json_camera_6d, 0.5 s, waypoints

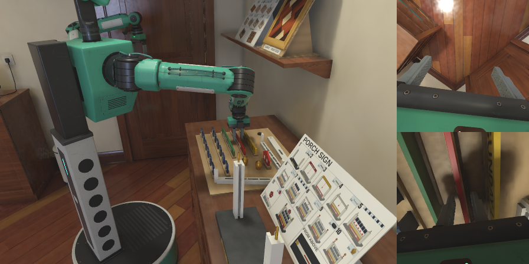R 213 33 1405, 4 90 44, 99 -9 8, 28. L -363 -488 1639, 5 90 44, -67 -30 68, 110. Base. Camera 705, -5 -89 -44
{"right": {"position": [0.213, 0.033, 1.405], "rotation": [-0.116, -0.435, 0.893, 0.992, -0.091, 0.085], "gripper": 0.028}, "left": {"position": [-0.363, -0.488, 1.639], "rotation": [-0.743, 0.329, -0.583, -0.667, -0.300, 0.682], "gripper": 0.110}, "base": [0.000, 0.000, 0.000]}

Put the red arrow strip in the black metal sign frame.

{"right": {"position": [0.213, 0.035, 1.406], "rotation": [-0.116, -0.435, 0.893, 0.992, -0.091, 0.085], "gripper": 0.003}, "left": {"position": [-0.363, -0.488, 1.639], "rotation": [-0.743, 0.328, -0.583, -0.667, -0.298, 0.682], "gripper": 0.110}, "base": [0.000, 0.000, 0.000]}
